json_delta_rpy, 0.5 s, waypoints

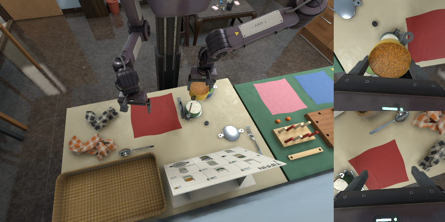R 354 -266 204, 0 0 -100, -32 -95 0, 110. L 314 59 217, 0 0 -100, -28 -96 0, 95. Base. Camera 762 -223 844, -49 13 -86, 24 97 1

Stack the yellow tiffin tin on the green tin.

{"right": {"position": {"x": 0.4, "y": -0.1, "z": -0.4}}, "left": {"position": {"x": -0.6, "y": -0.7, "z": -36.1}, "rotation": {"roll": 0.4, "pitch": 0.3, "yaw": 0.5}, "grip": 0.77}}
